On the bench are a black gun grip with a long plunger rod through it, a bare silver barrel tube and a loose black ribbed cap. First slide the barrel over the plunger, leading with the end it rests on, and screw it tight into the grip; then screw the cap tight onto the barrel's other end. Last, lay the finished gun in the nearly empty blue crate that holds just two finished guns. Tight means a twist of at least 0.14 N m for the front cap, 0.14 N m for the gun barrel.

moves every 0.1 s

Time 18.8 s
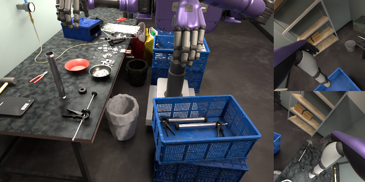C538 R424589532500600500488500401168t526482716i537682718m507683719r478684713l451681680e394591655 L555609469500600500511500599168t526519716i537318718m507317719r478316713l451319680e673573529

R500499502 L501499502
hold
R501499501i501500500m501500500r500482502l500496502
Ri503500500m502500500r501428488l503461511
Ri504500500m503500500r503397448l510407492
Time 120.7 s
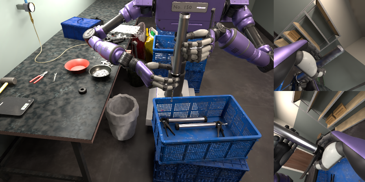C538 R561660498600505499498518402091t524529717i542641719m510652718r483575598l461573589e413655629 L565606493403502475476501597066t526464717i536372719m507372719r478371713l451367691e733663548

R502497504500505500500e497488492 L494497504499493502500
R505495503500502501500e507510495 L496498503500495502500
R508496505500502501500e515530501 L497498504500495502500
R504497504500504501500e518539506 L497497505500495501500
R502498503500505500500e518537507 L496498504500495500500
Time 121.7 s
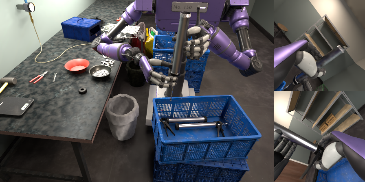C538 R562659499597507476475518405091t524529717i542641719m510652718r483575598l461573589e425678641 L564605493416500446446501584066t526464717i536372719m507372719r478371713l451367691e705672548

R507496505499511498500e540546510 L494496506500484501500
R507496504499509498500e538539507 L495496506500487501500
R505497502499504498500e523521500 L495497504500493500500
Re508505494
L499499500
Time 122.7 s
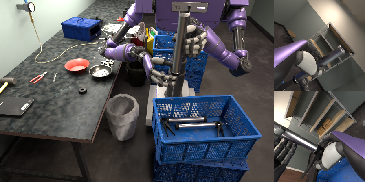C538 R563658499594505466465518408091t524529717i542641719m510652718r483575598l461573589e438694647 L564605493425500434434500575047t526455718i536382719m507382720r478382713l451380691e688673548

Lt501499499i501500500m500501499r500504500l500503500
Lt502487497i500503499m500502498
Lt503475493i500508497m500504497r500503499
Lt503471492i499512496m500507497
Lt502474493
Lt502473493i499515496m500510497l500502500
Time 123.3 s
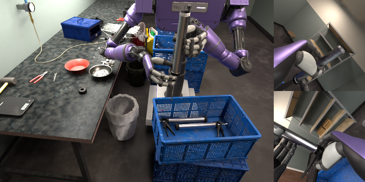C538 R563658499594506466465518408091t524529717i542641719m510652718r483575598l461573589e438694647 L564605493425500434434501575044t526453717i536382719m507382719r478383713l451382691e688673548

Li500515497
Lr501505499
hold
R501498501499498500500 L500499501500503501500
R500498500499494500500 L501499500500509501500
R498499499500490500500 L503499498500514501500e546500501
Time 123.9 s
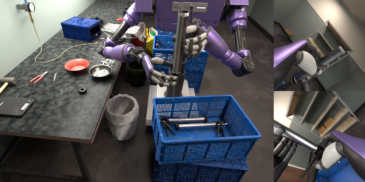C538 R564658499596505471471518406091t525529717i542641719m510652719r483575598l461573589e435690645 L563604493420500440440501580044t526453717i537383719m507383719r478383713l451384691e693673548

R496498498500488501500e460448471 L504499498500516501500
R495498499499488501500e464445470 L503499499500516501500
R494498499500490502500e470448471 L503499500500514501500
R494498499500493503500 L503499500500511501500e532502508
R495498499500495503500e486467479 L502499500500508501500
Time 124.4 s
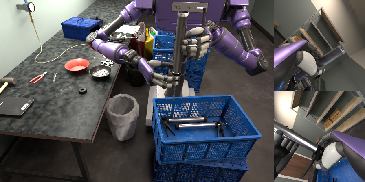C538 R563658499600504491490517402091t525529717i542641719m510651719r483575598l461573589e417665634 L563605493407500463463500593044t526453717i537383719m507383719r478383713l451384691e716671548

R496498500500495502500e493477481 L502499500500507501500
R496497499500495502500e497483482 L502498500500507501500
R496498497500496502500e503494486 L502498500500508500500
R497498498500495502500e509507489 L502498500500508500500e523494504
R498499498500491502500e521527487 L502499499500513500500
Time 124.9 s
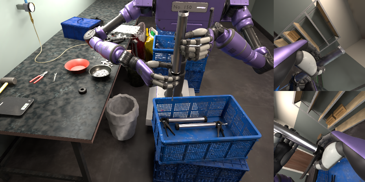C538 R561658499600505502501517401091t524529717i542641719m510652719r483575598l461573589e414658630 L563605493402500479479501598044t526453717i537383719m507383719r478383713l451384691e727668549

R498500496500486501500 L501501496500520500500
R498498495500484500500 L503499494501522500500
R499497497500487500500 L505497496501518500500e539458495
R499496498500490500500 L505496500500514500500e528458494
R499498498501491500500 L503498500500512499500e521455491
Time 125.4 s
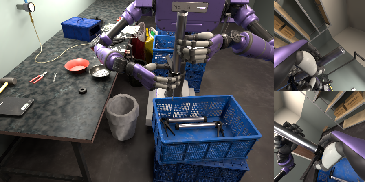C538 R559658498596505527526516405091t523529717i542640719m511652719r483575598l461573589e426670621 L563604493401498516516501599044t526453717i537383719m507383719r478383713l451384691e748649548

R499499496501491501500 L502499497500511499500
R500499497501492501500 L501500497501509498500
R500497499500494501500 L501497499501507498500
R500497500500495501500 L501497501500506498500
R500499498501495501500 L500498500500506498500
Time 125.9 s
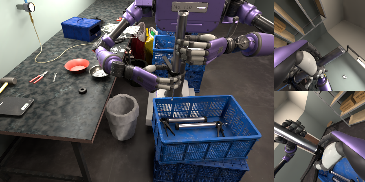C538 R559658498591505540539516409091t523529717i542641719m510652719r483575598l461573589e432671613 L563604492406497534534502594044t527453717i537383719m507383719r478384713l451384691e755625543

R500500498501494501500 L500500498500506498500t501473493m501509498r500506498
R500499499501494501500 L500499498500506498500
R500498499501494501500 L500497500500506497500e487440489
R501499498500493501500 L499497500500509497500
R501499497500490501500 L498498499500513498500e471443486
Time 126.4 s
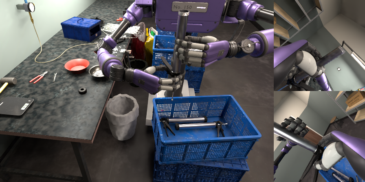C538 R558658497585505552551516415091t523529717i542641719m511652719r483575598l461573589e438670604 L563604492413496549549502587044t527453717i537383719m507383719r478384713l451384691e753598539

R500500496501488501500 L497499496500516497500
R501501495501487502500 L496500497499517497500
R501498495500485501500e539480452 L495497498498520498500
R502498496500483501500 L494498499498522498500
R502498495500483501500 L493498498499522498500
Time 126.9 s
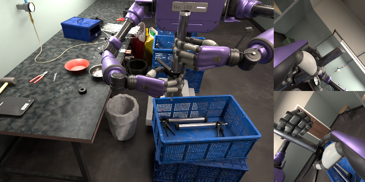C538 R557658495568504573572516432091t524529717i542641719m510651718r483575598l461573589e451664585 L563604491438498578578502562045t526455718i537384719m508384719r478385712l451384691e730580531

R502500496500483502500 L493501499499521498500
R503498497499484502500e550466452 L493499501500519499500t502471492m500507498r501503499
R503497498498486501500 L494499502500517500500
R501497500498491501500 L496499502500511500500t502473493i499514497m500509498r501505499l500502500
Lt501483496i499512497m500508498r500506498l501503500
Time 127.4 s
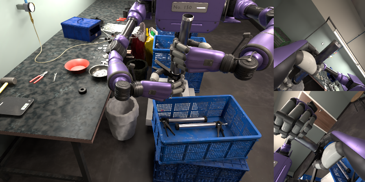C538 R557658494551504586584518449091t528530717i541642719m510651719r483575598l461573589e468653568 L562605491462500593593501538020t527438714i536392718m508391718r479385712l451382691e701583526

R500497503498499500500 Lt500488497m500504499r500506498
L501499503t500487497i500509498m500503499r500506498l502505499
Lt500488497i500507498r501504499
Lt500495499i500502500m500501500r500501500l500501500
Lt500500499i500499500m500499500r500499500l500499500
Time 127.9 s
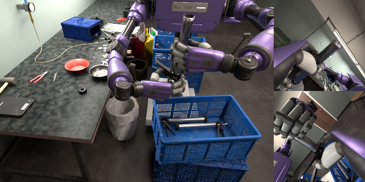C538 R557658494550504586584519450090t529530717i541642719m510651719r483575598l461573589e469652567 L563605491462500593593502538019t527439715i536393718m507394717r478386712l451383691e700584525

R500498502 Lt500501499i500497500m500497500r500497500l500497500
Lt500502500i500496500m500496500r500496500l500496500
Lt500503500i500495500m500495500r500495500l500496500
Lt500515502i500487501m500486501r500490501l500490500
Lt500527502i500480501m500488500r500486501l500486500
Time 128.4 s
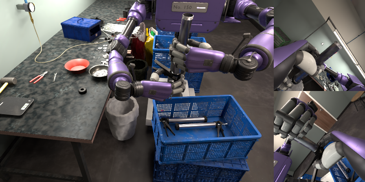C538 R557658494550505586585518450090t526530717i541642719m510651719r483575598l461573589e469652567 L563605491462499593593501538041t527449716i537382718m507382718r478377712l451374691e701584525

Lt500529502m500481501r500490501
Lt500514501i500492501m500490501
Lt500501501
hold
Ll501500500
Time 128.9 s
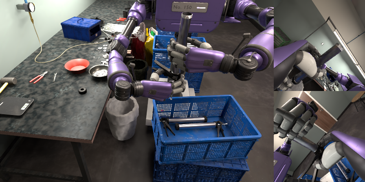C538 R557658494550505586585517450090t525530717i541642719m511652719r483575598l461573589e469652567 L563605491462499593593501538072t527467718i537370719m507369719r478369713l451365691e701584525

hold
hold
R499498504499508500500 L502495502500492500500
R498499506499515500500e469518526 L504492503500484500500
R496499509499520500500e458523538 L507488506500480500500
R498498509499522499500e457524545 L507488507500478499500
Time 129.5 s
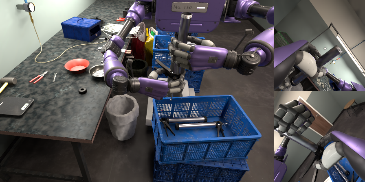C538 R557659495564508576575517436090t525530717i541642719m511652719r483575598l461573589e455659579 L562602491446498584584502554071t527467718i537370719m507370719r478369713l452365691e718580528

R497499509500523499500 L508489505500477498500
R497499509500524499500 L507489506500477499500e547498516
R498498509500524498500 L506489507499478499500
R499498509500519498500 L505490508500482499500
R500499507500514498500 L504494506500487499500
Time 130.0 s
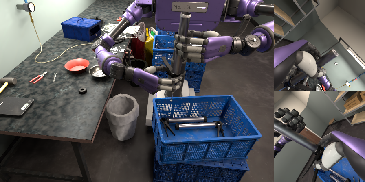C538 R559659497589510544543515411090t525530717i541642719m511652718r483575598l461573589e432666608 L563597491416500555555501584071t527467718i537370719m507370719r478369713l452365691e748580538

R500499504500510498500 L502496503500491501500
R500500504500509499500 L500495504501492502500
R500499504500509499500 L499494506501492501500
R501498505500509499500 L501494507500492501500
R501499505500509500500 L500495507500492502500
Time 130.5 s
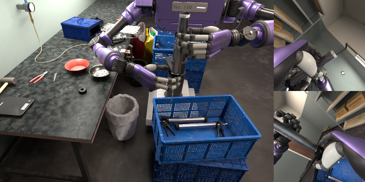C538 R559660498596510526524514404090t525530717i541642719m511652719r483575598l461573589e425667620 L564594492407502537537500593071t527467718i537370719m507370719r478369713l452365691e757598541

R501499504500509500500e497502508 L500496505501492502500
R501499504500508500500e499505507 L499496505501493503500
R502498505500508500500e500505506 L498495506500493503500e488543499
R502499505500508500500 L498495506500493503500e487536499
R502499504499508500500 L499494506500493503500e487530499
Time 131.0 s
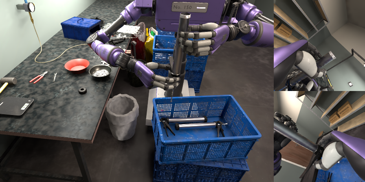C538 R560660498599510508507514401090t525530717i541642719m511652718r483575598l461573589e419664629 L565592492402502519519499598071t527467718i537370719m507370719r478369713l452365691e755622543

R501499503499507500500 L498496506500494503500e486524498
R501498503500506500500 L497496505500495502500e487521498
R501498503500505501500 L497496504500496502500
R503498504500505501500e501499495 L497496505500496502500
R503499504500506501500e504506497 L497496505500495502500e485521498
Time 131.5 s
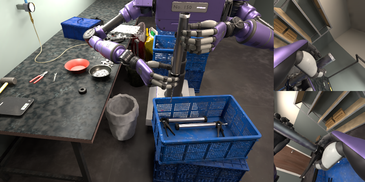C538 R561661498599511495494512401090t525530717i541642719m511652718r483575598l461573589e413656631 L565591492400501506506500600071t527467718i537370719m507370719r478369713l452365691e750632542

R503498504500504500500e505507496 L498496504500496501500e487519499
Re505503493
R505497503e503498489
R504497502500500500500e503497488
hold
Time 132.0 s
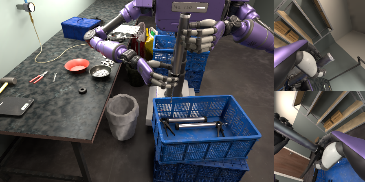C538 R561661498599511491490513401090t525530717i541642719m511652719r483575598l461573589e414659632 L564590492400500503503499600071t527467718i537370719m507370719r478369713l452365691e747637542

hold
hold
hold
hold
hold
R502497502
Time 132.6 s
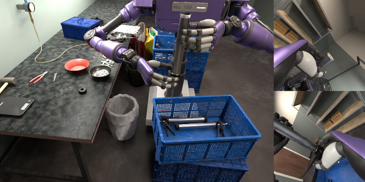C538 R561660498599511491490513401090t525530717i541642719m511652718r483575598l461573589e414659632 L564590492400500503503499600071t527467718i537370719m507370719r478369713l452365691e747637542

hold
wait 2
L501499502t499495500i500505500m500504500r500505500l500505500
L501500502499500501500
L502500503m500504500
L502500503500500501500t500494499i500503499m500501500r500501500
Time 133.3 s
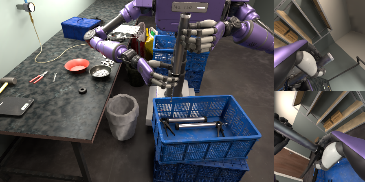C538 R561660498599511491490513401090t525530717i541642719m511652718r483575598l461573589e414659632 L565590492400499503503500600062t526462718i536375719m507374719r478374713l452370691e748638543

L501499503500500501500t500499500i500501500m500501500
L500499502t501495499i500503500
Lt500502500i500499500
Li500499500
Lt500498500i500504500m500503500r500504500l500504500
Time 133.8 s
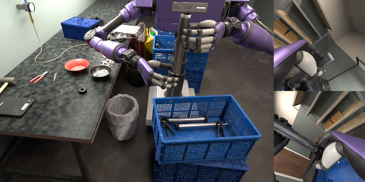C538 R561660498599511491490513401090t525530717i541642719m511652718r483575598l461573589e414659632 L565590493400498503503500600059t526460717i536376719m507374719r478374713l452370691e748639543

Li500504500m500504500r500505500l500505500
Li500504500m500504500r500505500l500505500
Lt500497500i500504500m500504500r500505500l500505500
Lm500504500r500505500l500505500
Li500504500m499504500r500505500l500505500
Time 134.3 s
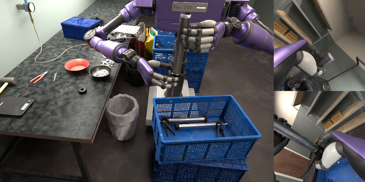C538 R561660498599511491490513401090t525530717i541642719m511652718r483575598l461573589e414659632 L565590493400498503503500600049t527456717i536382719m508381719r478381713l452378691e748639543

Lt500502500i500499500m499504500r499500500l500505500
Lm500504500r500499500l500505500
Lt500495500i500503500m501500500r500501500l500503500
Lt501483497i500509498m500502499r500503499
Lt502473494i500514497m500505498r500504499
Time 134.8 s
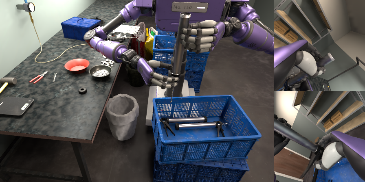C538 R561660498599511491490513401090t525530717i541642719m511652719r483575598l461573589e414659632 L565590493400498503503500600047t527456718i537384719m507382719r478382713l452384691e748639543

Lt502471492i500515496m500507497r500505499
Li499516496m500508497l500501500
Lt502472493
Lm500508498
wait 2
R501498502t503521497i499490499m500488499r499500501l501500501
Rt502503500i500501500m500496500r500496505l501499503
Rt502482501i500513500m500504501r500498509l501498508
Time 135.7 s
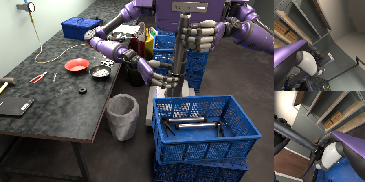C538 R561660498599511491490513401092t525529717i541642719m511652719r483573601l462572591e414659632 L565590493400498503503501600044t527454717i536384719m507383719r478383713l452385691e748639543

Rt501475501i500517500m500507501r500497510l501497508
Rt502473500i500515500m500509501
Rt502480499m500505500r500500503l500499503
R502500503t502487499i500501500r500500504l501500503
Rt501492499l501500503
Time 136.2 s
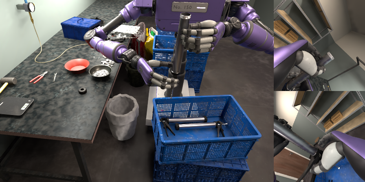C538 R561660498599511491490512401133t528500718i541659719m511660720r483571611l462570600e414659632 L565590493400498503503499600044t529454717i536384719m507385719r478386713l452385691e748639543

Rt500495499m500499500r500500504l501500503 Lt499472493r501503499
Rt499498499r500499503l500500503
Rt498499499l501499502
Rt498500500l501499502 Lt498472492r500502500
Rt498500500r500500501
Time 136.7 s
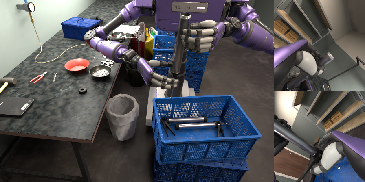C538 R561660498599511491490513401132t528501717i541659719m511659720r483570615l463569604e414659632 L565590493400498503503499600044t528454717i536384719m507385719r478386713l452385691e748639543

Rt497501500
R501498505t497501500
R501497507
R499497508t498500500
R498497508t498499500
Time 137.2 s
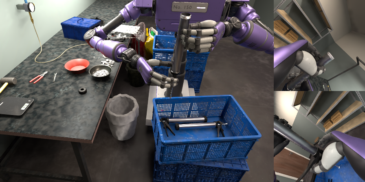C538 R560660500599511491489513401128t527505718i541659719m511659720r483570616l463568604e413659634 L565590493400498503503499600044t528454717i536384719m507385719r478386713l452385691e748639543

R495496507 Lt497472492i501517496r500503499
R492496506
R487496506
R484496505
R483496504t501501500
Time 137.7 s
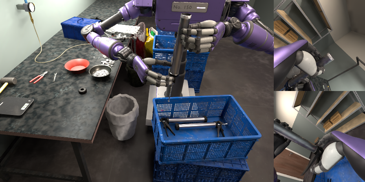C538 R553659502599511491490513401129t525504718i541659719m511659720r483570616l463568604e408650638 L565590493400498503503500600044t524455717i537385719m507384719r478384713l452385691e748639543

R484496503
R491497502 Lt503471492i499514496r501505499
hold
R503498502
hold
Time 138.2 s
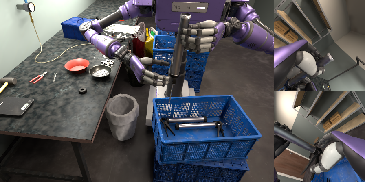C538 R549658502599511491490513401128t526504718i541659719m511659720r483570616l463568604e405644639 L565590493400498503503500600044t523455717i536385719m507384719r478383713l452385691e748639543

R501498502t500503500i500497500m500497500
R495498502t500512500i500489500m500489500 Lt504471492
R488497503i500488500m500488500
R477497504t500504500i501500500m500497500
R467496504499499501500t501506500i500497500m500497499r500500498l500500499
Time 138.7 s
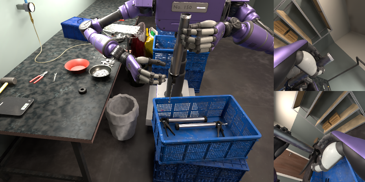C538 R541658503599512491489513401109t526514718i542651720m511649720r483570616l463568604e404644644 L565590493400498503503501600044t524455717i536385719m507384719r478383713l452385691e748639543

R460497505497497504500t500501500i500497500m500497500r500500499l501500500
R456498507495494507500t500504500i500495500r499500500e504517514 Lt505471492
R455500508494492509500t500505500i500498500m500497500r499500500
R455501509493490511500t501516499i500494500m500493499r500501496l500501496
R454502509492489513500t500502500i500498500m500498500r501500500l500500499
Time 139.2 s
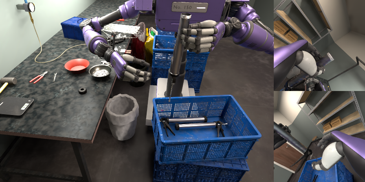C538 R517659508596529500500502400089t527527717i541643720m511642719r482571613l463569602e402644656 L565590493400498503503501600044t525454717i536384719m507384719r478384713l452385691e748639543

R454503509492489513500t500496500i500501500m500502500l500500501
R454503510493489513500i500502500r500500503e502502490
R454503510493489513500i500501500e502500488
R454503510493489513500e502500486
R454504511493489514500t500499500
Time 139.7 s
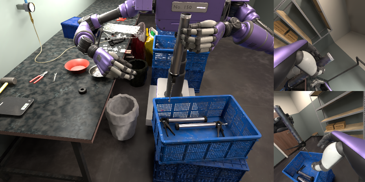C538 R491662514584553511519490402100t526519718i541645720m511645719r483571616l463569604e399638659 L565590493400498503503501600044t525454717i536384719m507384719r478384713l452385691e748639543

R455504511494490514500
R454503511494490514500
R455504512493489514500
R455505512493489515500 Lt505471493i500515496
R455505512494490515500
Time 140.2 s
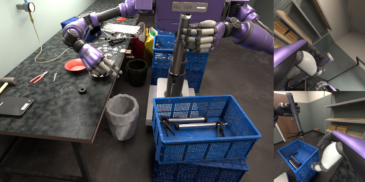C538 R466666520564575515539484409100t526519718i541645720m511646719r483571616l463569604e398633659 L565590493400498503503501600044t525454717i536384719m507384719r478384713l452385691e748639543

R455504513494490514500e502499481
R455505513494490515500e502499481
R455505513494490515500
R455505514494490515500
R455505514494490515500
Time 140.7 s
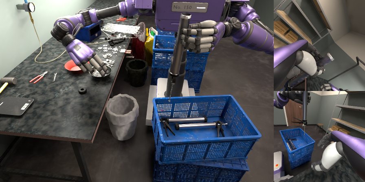C538 R440669526540591513559486420100t526519718i541645720m511646719r483571616l463569604e396626660 L565590493400498503503501600044t526454717i537384719m507384719r478384713l452385691e748639543

R455506514494490515500
R456507514494490515500
R456507515494491515500
R456507516494491515500
R457509516494491514500
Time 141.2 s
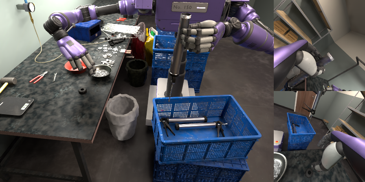C538 R415673531513599504575493434100t526519718i541645720m511646719r483571616l463569604e394618665 L565590493400498503503501600044t526454717i537384719m507384719r478384713l452385691e748639543

R461514515495492513500e501503495
R471526512497495510500e501507493
R482537509499497506500 Lt506471493r500504499
R492545506
R497547503
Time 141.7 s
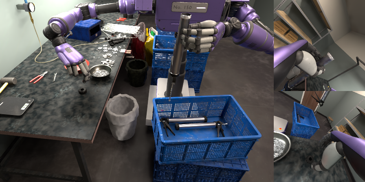C538 R403691535501600500580499440100t526519718i541645720m511646719r483571616l463569604e394615669 L565590492400498503503501600044t526454718i537384719m507384719r478384713l452385691e748639543

R500538503500500501500
R501526503
R501512503
R501504503
R499499503
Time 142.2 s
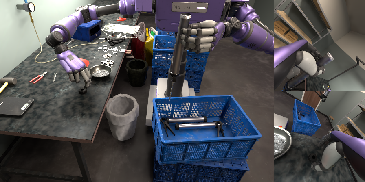C538 R403702534500600501580500440100t526519718i541645720m511646719r483571616l463569604e394620668 L565590493400498503503501600044t527454718i537384719m507384719r478385713l452385691e748639543

hold
hold
hold
hold
hold
R499499504
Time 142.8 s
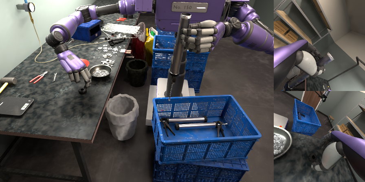C538 R403702534500600500580500440100t526519718i541645720m511646719r483571616l463569604e394620668 L565590493400498503503501600044t527454718i537384719m507384719r478385713l452385691e748639543

hold
hold
hold
R499503503t500504500i500497500m500497500
R499507503t500511500i500489500m500489500
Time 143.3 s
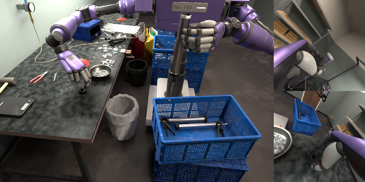C538 R403702535500600500580500440097t526520718i541643720m511644719r483571616l463569604e394619668 L565590493400498503503501600044t527454718i537384719m507384719r478385713l452385691e748639543

R499513503t500507500i500497500m500497500r500500499l501500499
R499517503t500501500i500498500m500498500r500499500l501500500
R500518503t500503500i500497500m500496500
R499516503t500503500m500495500
R499514503t500504500m500495500
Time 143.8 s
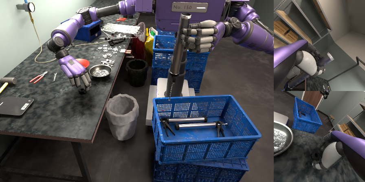C538 R403712535500600501580500440080t527529718i541635720m511635719r483570616l463569604e395624667 L565590493400498503503501600044t527454718i537384719m507384719r478385713l452385691e748639543

R500513503t500508499i500496499m500496499r500501498l500500499
R500512503t501517498i499491499m500492498r500500495l500500496
R500511503t500502500i500498500m500498500r500501500l500499500
R500507503t499494501i500503501m501503501r500500502
R500504503t499489501l500500503
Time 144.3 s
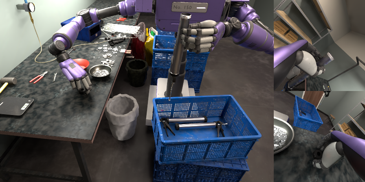C538 R403718535500600501580500440074t526533718i541633720m511633719r483570615l463568604e396627667 L565590493400498503503501600044t527454718i537384719m507384719r478385713l452385691e748639543

R500501502
Rt500498500
hold
Rl501500500
Rt500504500i500496500m500497500
Rt500513500i500487500m500488500
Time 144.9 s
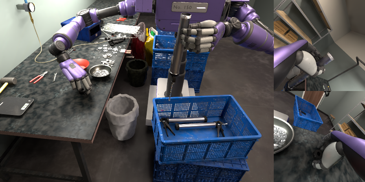C538 R403718535500600500580500440075t526531718i541632720m511632719r483570616l463568605e396627667 L565590493400498503503501600044t527454718i537384719m507384719r478385713l452385691e748639543

Ri500487500
Rt500511500i500486499m500488500
Rt500509500i500493500m500495500
Rt501502499i500497499m500499499l500500499
Rt502514497i499493498m499495498r500501496l500501496
Rt503524494i498488497m499489496r500500495l501501495
